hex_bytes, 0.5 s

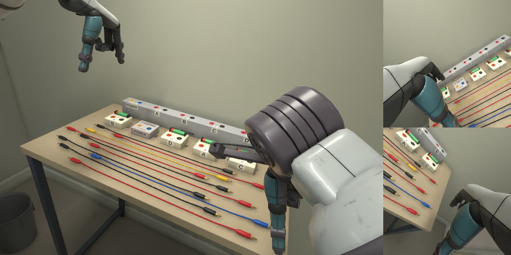R 223 338 291, 23 95 -20, 51 6 86, 86, tips 21 -14 152, 22 130 153, 9 55 93. L -225 151 610, 0 100 0, -40 0 -92, 83, tips 22 14 152, 22 -126 154, 8 -54 93. Base. Camera 483, 5 48 88, 99 -11 0

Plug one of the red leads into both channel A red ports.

8FD86271474B6317DD4768008008008008008008008008008008008008008008004BC800800800800800800800800800800800800
